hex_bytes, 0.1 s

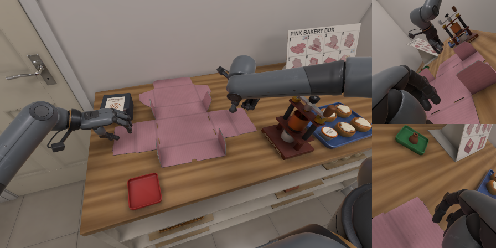R 219 485 526, -15 98 -9, 84 18 52, 27, tips 17 16 107, 27 76 109, 6 43 75, -13 40 67. L -226 469 391, 36 92 18, -83 40 -39, 36, tips 17 -21 123, 26 -73 125, 6 -73 124, -15 -74 121. Base. Head -17 47. Camera 1420, 0 73 68, 100 0 0

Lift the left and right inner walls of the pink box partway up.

82990786C7DD7F780FB8D8008008008008008008008008008008008007AF8C78278447F87EBA0E800800800800800800800800800800800800800800800800800
